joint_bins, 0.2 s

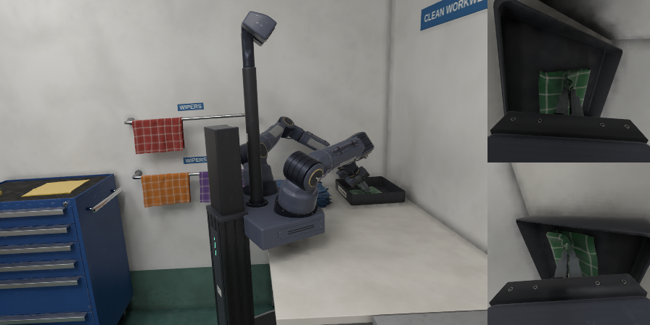R joints -14 89 36 55 -107 59 14, 667 103 864, 61 -9 -79, -71 36 -60, 3. L joints 26 67 30 69 -61 21 -85, 713 221 865, 56 -23 -79, 75 -26 61, 4. Torso joints 578. Base. Camera -571 -1123 1420, 39 89 -22, 91 -42 -7

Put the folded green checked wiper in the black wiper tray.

129 131 129 131 132 126 129 2 129 129 125 130 129 133 127 0 128 128 128 128
